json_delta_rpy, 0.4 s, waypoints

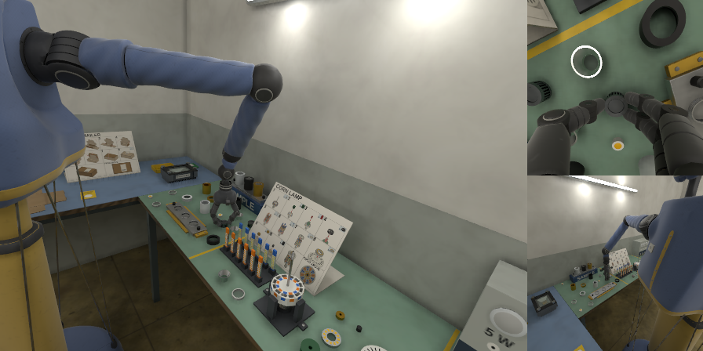R 324 -695 29, 0 -1 -100, -14 99 -1, 29, tips 0 -27 176, 15 24 178, -15 24 178. Base. Camera -833 -720 730, 93 -12 -36, -9 -99 10

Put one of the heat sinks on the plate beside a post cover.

{"arm": {"position": {"x": 7.3, "y": 12.6, "z": 17.8}, "rotation": {"roll": 0.0, "pitch": 0.0, "yaw": 0.3}, "grip": 0.09, "thumb": {"thumb_x": 0.0, "thumb_y": 10.3, "thumb_z": -3.3}, "index": {"index_x": 0.0, "index_y": -8.5, "index_z": -2.4}, "middle": {"middle_x": 0.0, "middle_y": -9.0, "middle_z": -2.9}}}
